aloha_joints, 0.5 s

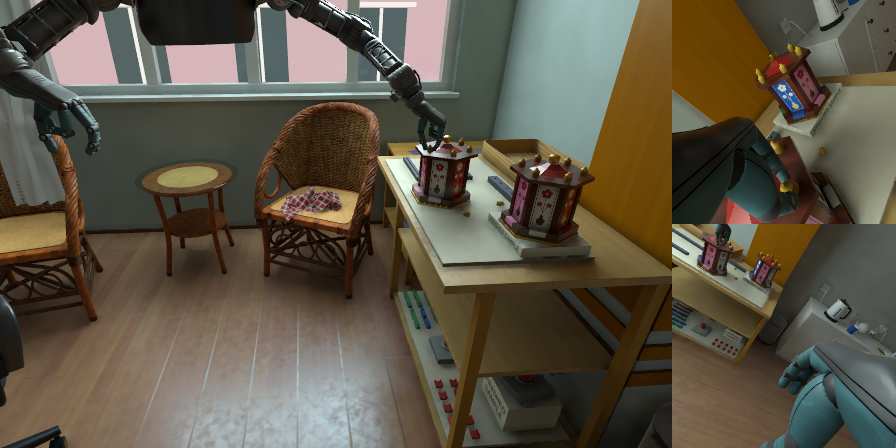R joints 35 49 -22 87 82 -80 -46, 571 -339 1145, 0 0 -100, 50 87 0, 63, tips 15 8 124, 23 86 125, 6 86 126, -10 40 66. L joints -27 64 7 100 26 -51 63, 430 596 984, 1 3 -100, -77 -64 -3, 5, tips 16 -33 124, 16 -60 125, 7 -45 63, -10 -43 56. Torso joints 552. Base. Camera 1456 -206 1375, -80 37 -47, 42 91 0
[-0.476, 1.119, 0.127, 1.743, 0.460, -0.889, 1.103, 0.05, 0.016, -0.033, 0.124, 0.016, -0.060, 0.125, 0.007, -0.045, 0.063, -0.010, -0.043, 0.056, 0.619, 0.855, -0.390, 1.512, 1.432, -1.398, -0.810, 0.66, 0.015, 0.008, 0.124, 0.023, 0.086, 0.125, 0.006, 0.086, 0.126, -0.010, 0.040, 0.066, 0.552, 0.000, 0.000, 0.000]

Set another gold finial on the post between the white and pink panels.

[-0.472, 1.117, 0.122, 1.740, 0.458, -0.888, 1.103, 0.09, 0.015, -0.030, 0.124, 0.015, -0.064, 0.125, 0.006, -0.045, 0.063, -0.010, -0.042, 0.056, 0.619, 0.855, -0.390, 1.512, 1.432, -1.398, -0.810, 0.66, 0.015, 0.008, 0.124, 0.023, 0.086, 0.125, 0.006, 0.086, 0.126, -0.010, 0.040, 0.066, 0.552, 0.000, 0.000, 0.000]
